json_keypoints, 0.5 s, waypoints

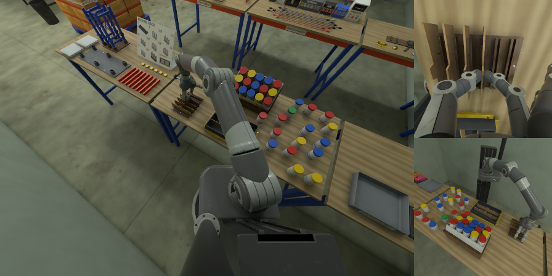R 746 290 71, 0 0 -100, 84 -54 -1, 0, tips 0 -13 176, 30 122 159, 0 9 178, -30 122 159. Base. Camera 3 157 857, 45 0 -89, 0 -100 0
{"arm": {"points": [746.6, 289.6, 191.4, 737.8, 295.6, 71.5, 754.6, 284.8, 71.4], "thumb": [0.0, -12.7, 175.5], "index": [30.3, 122.4, 159.0], "middle": [0.0, 8.7, 178.0], "ring": [-30.3, 122.4, 159.0]}, "base": [0.0, 0.0, 0.000]}

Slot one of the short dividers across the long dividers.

{"arm": {"points": [744.0, 286.1, 211.8, 735.1, 292.1, 91.8, 751.9, 281.3, 91.7], "thumb": [0.0, 5.0, 166.9], "index": [30.3, 107.3, 170.2], "middle": [0.0, -18.9, 162.5], "ring": [-30.3, 107.3, 170.2]}}
